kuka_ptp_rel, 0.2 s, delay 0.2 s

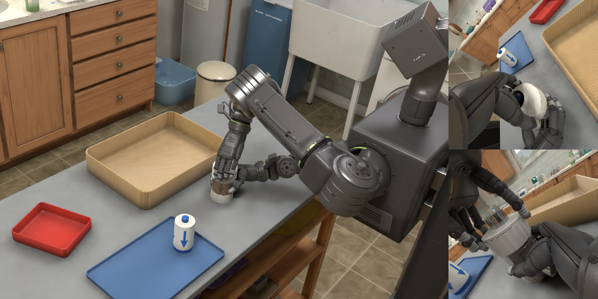R joints 31 33 -68 90 75 2 48, 503 24 847, 0 96 -28, 100 0 0, 57, tips 13 5 104, 18 74 105, 3 75 105, -11 76 103, -24 73 91. L joints 105 -8 -137 71 119 -81 168, 506 19 906, 4 -13 -99, 26 -96 14, 70, tips 13 0 105, 18 -82 105, 3 -83 105, -11 -77 102, -23 -76 91. Torso joints 741. Base. Camera -212 1010 1800, 49 -67 -56, -76 -64 11

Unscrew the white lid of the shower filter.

R: PTP_REL {A1 0.36, A2 0.05, A3 -0.62, A4 -0.19, A5 0.07, A6 0.43, A7 0.23}
R: GRIP(42.0)
R: SET_thumb({thumb_x 0.0, thumb_y 1.1, thumb_z -1.0})
L: PTP_REL {A1 0.75, A2 4.70, A3 4.46, A4 9.01, A5 -14.65, A6 2.01, A7 -11.38}
L: GRIP(80.6)
L: SET_thumb({thumb_x 0.0, thumb_y 7.3, thumb_z -2.0})
L: SET_index({index_x -1.0, index_y -2.5, index_z 0.0})
L: SET_middle({middle_x 0.1, middle_y -3.4, middle_z 0.0})
L: SET_ring({ring_x 0.0, ring_y -6.7, ring_z 0.0})
L: SET_little({little_x -0.7, little_y -7.9, little_z -4.0})
SET_torso({t1 0.9})
